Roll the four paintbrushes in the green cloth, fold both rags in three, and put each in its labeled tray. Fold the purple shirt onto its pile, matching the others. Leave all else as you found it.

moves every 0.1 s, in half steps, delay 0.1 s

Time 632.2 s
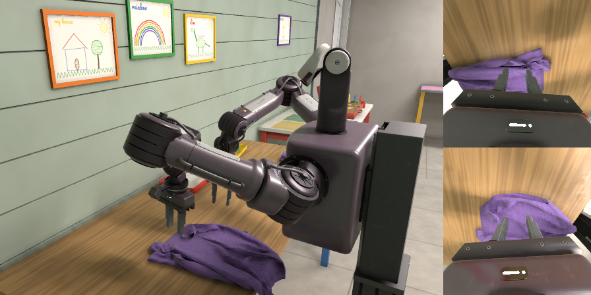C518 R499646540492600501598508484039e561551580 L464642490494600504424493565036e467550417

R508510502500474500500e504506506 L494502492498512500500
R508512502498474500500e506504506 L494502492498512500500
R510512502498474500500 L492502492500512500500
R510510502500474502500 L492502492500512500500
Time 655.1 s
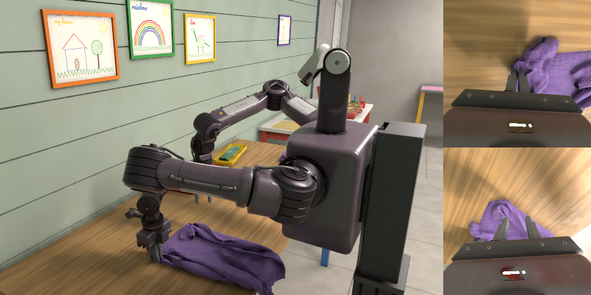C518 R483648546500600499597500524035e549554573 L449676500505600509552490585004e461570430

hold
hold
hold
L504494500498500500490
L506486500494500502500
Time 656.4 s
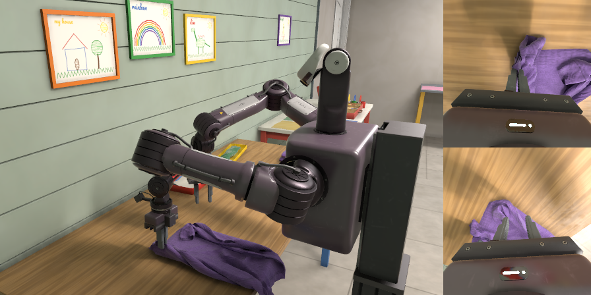C518 R483647547500600499597500524035e549554573 L452667506497600495552506585003e465564443

L519502527488500508500
L517508525490500508500
L515512521490500506500
L511516518490500506500
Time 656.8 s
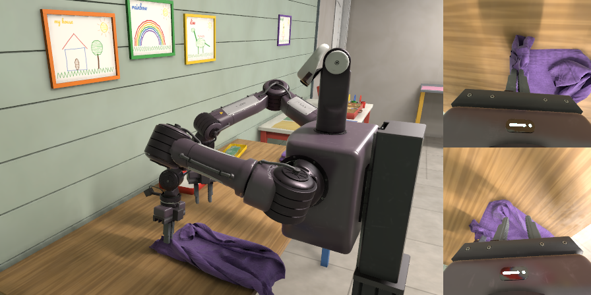C518 R483647547500600499597500524035e549554573 L456667512492599486551516584003e469565456

L509516514492500506500
L506514508494500504500
L504508502496500502500
hold
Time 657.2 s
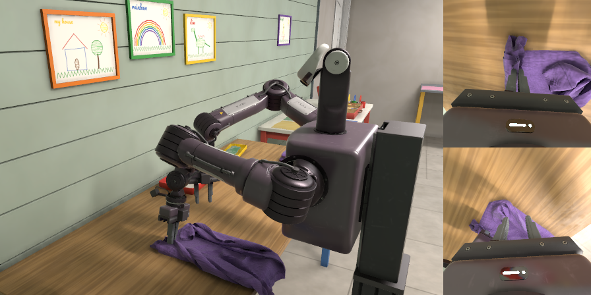C518 R483647547500600499597500524035e549554573 L457671516488597480550524583003e474568464

L502500498
hold
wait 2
L502504500
L502510500
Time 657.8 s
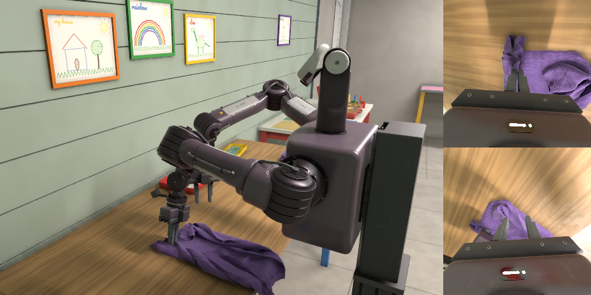C518 R483647547500600499597500524035e549554573 L457671516488597479550524583003e474569465

L504514500
L504514500
L502508500
hold
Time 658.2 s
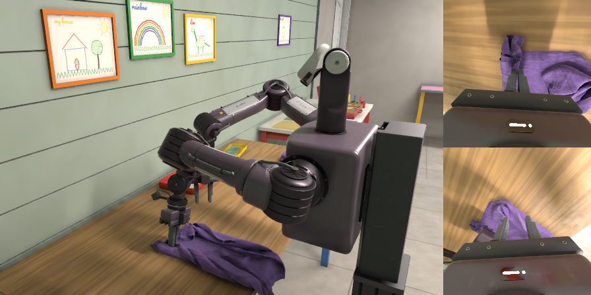C518 R483647547500600499597500524035e549554573 L458674516488597479550524583003e474571466

hold
L502500498500500500511
hold
hold
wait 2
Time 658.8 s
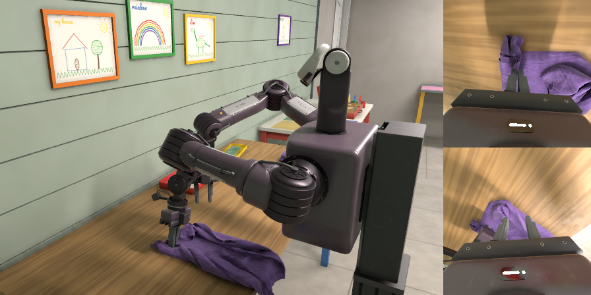C518 R483647547500600499597500524035e549554573 L458674517488597479550524583010e475571466

L500500496
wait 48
L500500496
hold
hold
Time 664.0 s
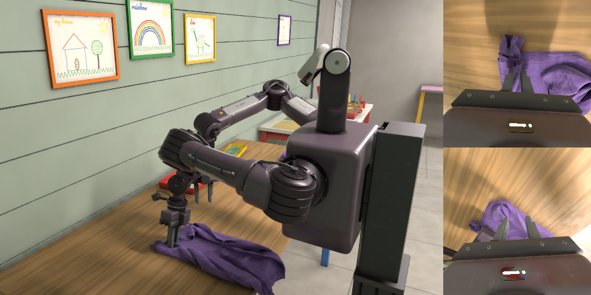C518 R483647547500600499597500524035e549554573 L458674516488597479550524583014e475571466

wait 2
L502498500504500498500
L504498504506500498500
L506498506508500496497
L508496510510500494509
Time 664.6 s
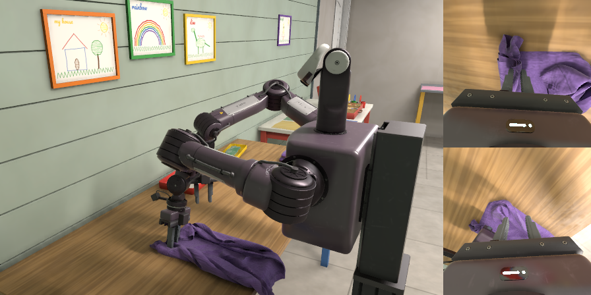C518 R483647547500600499597500524035e549554573 L458674517489598481550522584014e474571465

L508496510512500494500
L508496510510500494500
L510496510510500494500
L510496508510500494500
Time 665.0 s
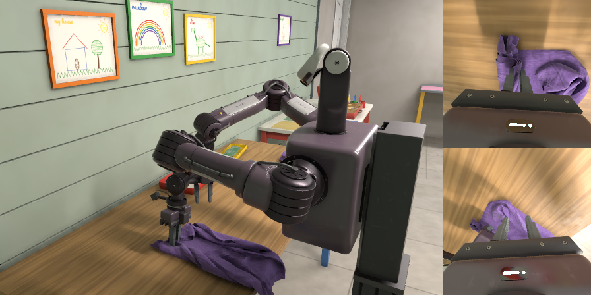C518 R483647547500600499597500524035e549554573 L459674519493599488551514585014e471570461

L508494508512500494500
L508492508512500494500
L508488506510500494500
L508482502510500494500e493490484
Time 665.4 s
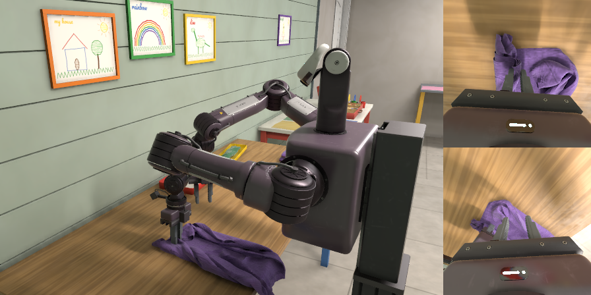C518 R483647547500600499597500524035e549554573 L461673521498600496552504586013e469570457

L506474496508500496500
L506470492506500498500
L506470492504500498500
L506474490504500498500
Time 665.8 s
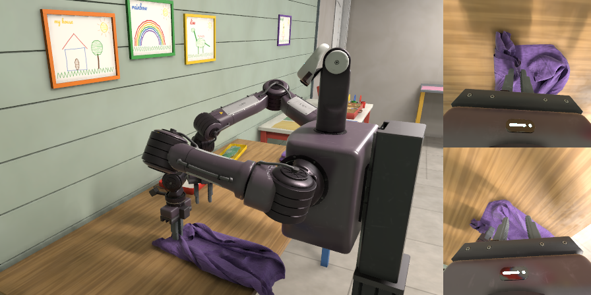C518 R483647547500600499597500524035e549554573 L462668521501600502552498586013e467567452

L504478492504500498500
L502482494502500498500
L502490496
hold
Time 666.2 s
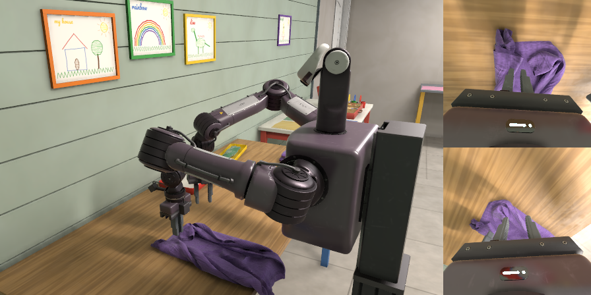C518 R483647547500600499597500524035e549554573 L463663520503600505552495586013e466565448

hold
hold
hold
L507494482502500500527
L513488464
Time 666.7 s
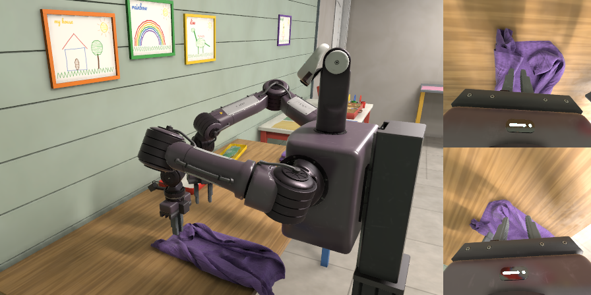C518 R483647547500600499597500524035e549554573 L463663520503600504552495586013e466564448

L516482447502500498500
L520478439502500498500
L520478435504500498500
L520478437
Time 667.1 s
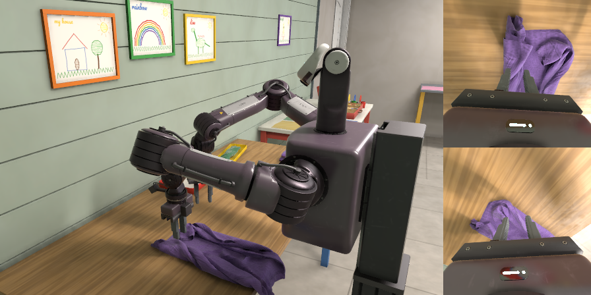C518 R483647547500600499597500524035e549554573 L466659510504600506552493585035e464562436

L520480441502500498500
L518482447502500498500
L514486457
L511490470500500498500
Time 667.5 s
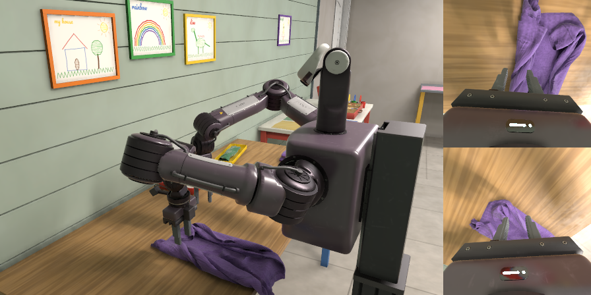C518 R483647547500600499597500524035e549554573 L470655497505600509551490585040e463561421

L507494484
L504498494
hold
hold
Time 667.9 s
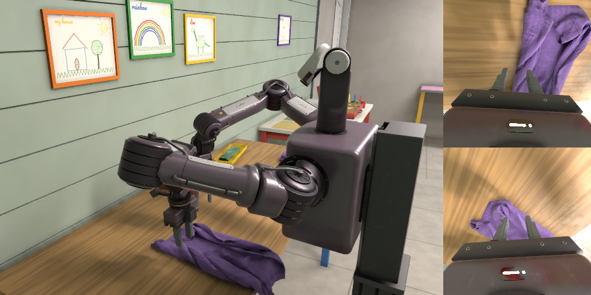C518 R483647547500600499597500524035e549554573 L471654493506599509551490585040e463561416

hold
hold
L504498500
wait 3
R500500500500504502514 L498498504500494500510e500496508
R498502498500508502500 L494498506500486500500e500496510
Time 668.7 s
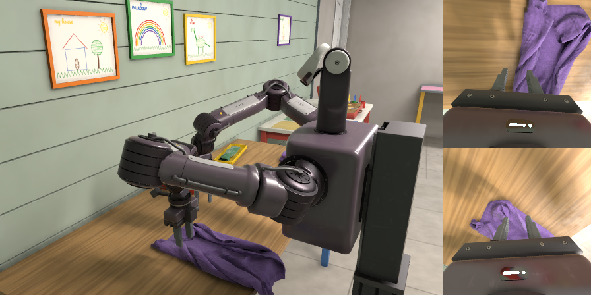C518 R483647547500600499597500524035e549554573 L471654493506599509551490585040e463561416

R496504498500510502500 L492498508500480498500
R494504498500512502500 L490498510498476498500
R494504498500512502500 L488498510498474498500
R494504500498512502500 L488498510498474498500
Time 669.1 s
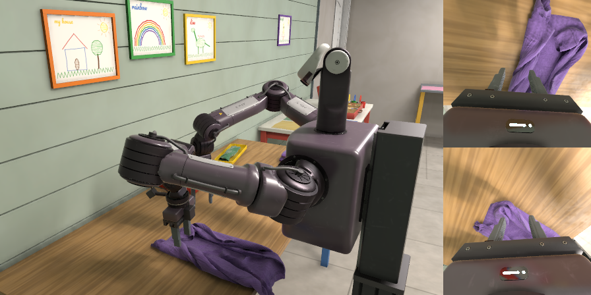C518 R482648546499600499599501517049e549555573 L469654495506599509539490592050e463560418

R492504500498512502500 L488496510498476500500
R494504500500514502500 L490496512498476500500
R494504498500514502500 L490496512498474498500
R494504498498512502500 L488498510498474498500
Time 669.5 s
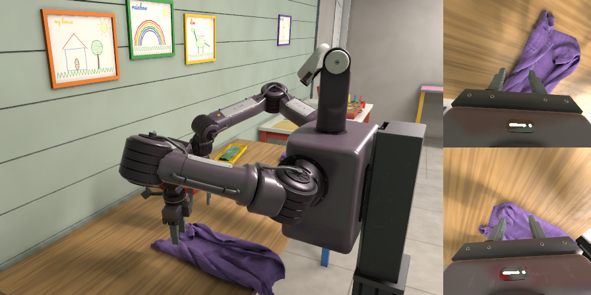C518 R480650546497600499600503507049e548557573 L466653497505600508520491598050e463561421

R492504498498512502500 L488498510498474498500
R494504498500512502500 L488496510500474498500
R494504498500512502500 L490496510500476500500
R494504498498514502500 L490498510498476500500
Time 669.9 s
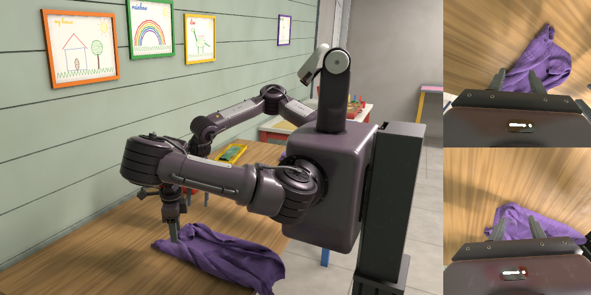C518 R478651546496600498600504498049e547558573 L463653500505600508500492600050e462562423

R494504498498514500500 L490498510498474498500
R494504500500512500500 L488498510498474498500
R492504498500512502500 L488500512498474500500e501500520
R492504498498512502500 L491500514500474500500e501500518
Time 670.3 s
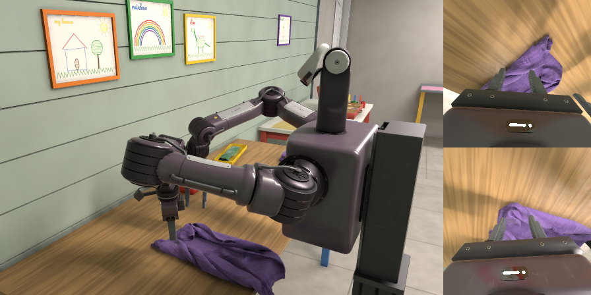C518 R476652546495600498599504488049e546560573 L461653502505600508481494598050e462564425

R494504498498512502500 L491500514502476500500
R494504498500514502500 L493504514500476500500
R494504498500512502500 L493504514500474500500
R494504500498512502500 L491504514502474502500
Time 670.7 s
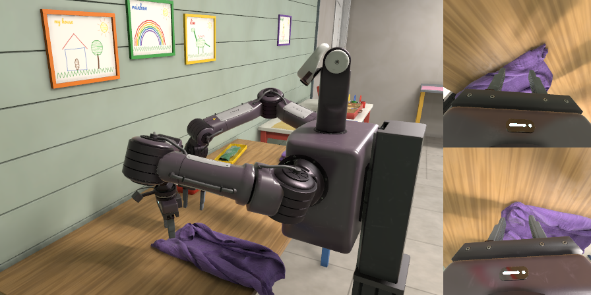C518 R474653546494600498597506478049e545561573 L458653505504600508462494592050e462564428

R494504500498514502500 L491504516502474502500
R494504500500514502500 L491504516500474500500
R492504498500512502500 L491504514500474500500
R492504498500512502500 L491502514502476500500
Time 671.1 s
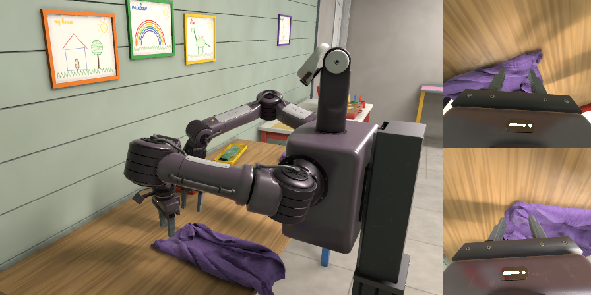C518 R472654546492600498595507468049e544563573 L456655509502600509444493583050e462566431

R494504498498512502500 L491502514502476502500
R494502498498512502500 L493504514500474502500
R494502500500514502500 L493504514500474500500
R494504498500512502500 L491504514502476500500
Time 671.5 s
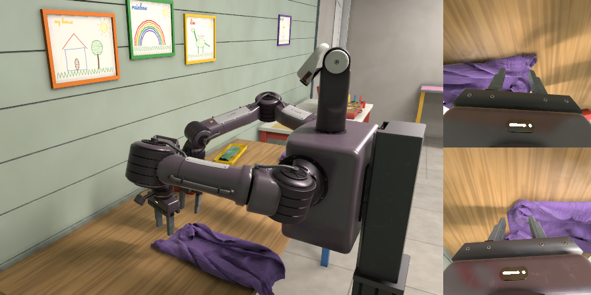C518 R470655546491600498591507459049e543565572 L453656512499599510429492570050e462568434

R494504498500510502500 L491504514502476502500
R494504498500510502500 L494502512500478502500
R496502498498510502500 L496500510500484500500
R498500498 L498500506500488500500
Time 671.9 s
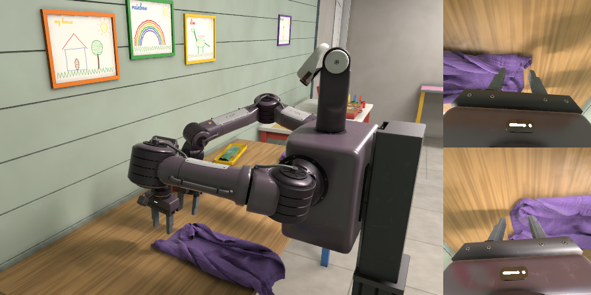C518 R468657546489599498587509451049e542566572 L451657515497599510418492556050e462570437

R500500500500502500500 L498500502
hold
hold
hold
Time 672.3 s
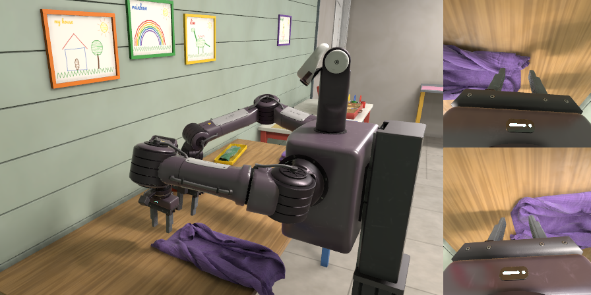C518 R467657546489599498586508449049e542567572 L450657517496599510415492552050e462570438

R502510498498500498504 L500510502500500498517
R502522498496500494500e481512485 L496520504498500494500
R500532498496500490500e475516479 L494532506494500492500e509512538
R498536498496500488500e471520473 L492538508492500490500
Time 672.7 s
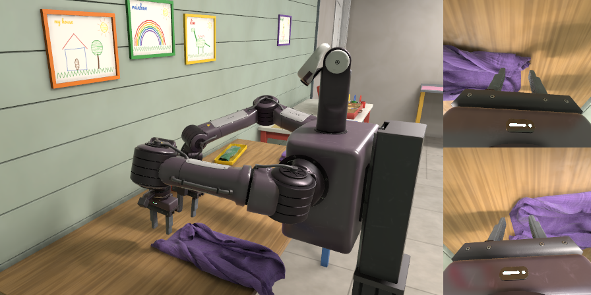C518 R467660545491600497586506449053e541568571 L449659517498600509415494552054e463572440

R500542498494500488500 L492540506492500490500
R502542498494500490500 L494540504494500490500
R502536500496500490500 L498538502494500490500
R502532500498500492500 L500532500494500492500
